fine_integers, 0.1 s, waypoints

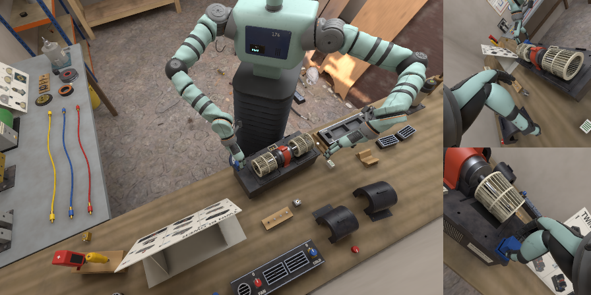R 513 22 132, -1 1 -100, 66 75 1, 22, tips 13 21 104, 17 56 105, 3 57 105. L 403 382 240, 0 0 -100, -64 77 0, 81, tips 13 17 100, 18 -95 101, 4 -96 102. Base. Camera 955 185 992, -48 -26 -84, -36 93 -8
51312,2182,13232,-10967,-29316,-155,2233,1264,2141,10439,1714,5609,10501,293,5658,10480,40315,38174,24016,10684,-29520,-4,8060,1308,1663,9985,1762,-9525,10100,350,-9586,10224,0,0,0

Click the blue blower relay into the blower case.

51292,2227,12006,-10885,-29387,-222,841,1431,4449,9668,1657,4097,9997,336,4826,10189,40320,38154,24020,10696,-29493,78,8060,1374,1739,9957,1759,-9523,10102,359,-9583,10232,-10,-22,3
